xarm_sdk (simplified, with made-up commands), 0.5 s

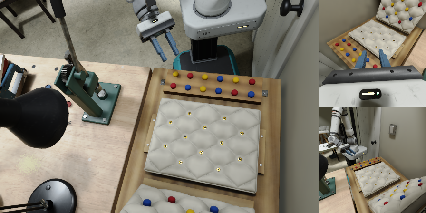R 421 -203 151, 81 33 -49, 43 -90 11, 34. Camera 888 -179 738, -44 -11 -89, 9 98 -16
arm.set_servo_cartesian([421.0, -203.4, 150.8, 167.2, -59.8, 36.7])
arm.set_gripper_position(261)

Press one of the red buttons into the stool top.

arm.set_servo_cartesian([439.8, -212.7, 64.4, 177.8, -48.1, 20.0])
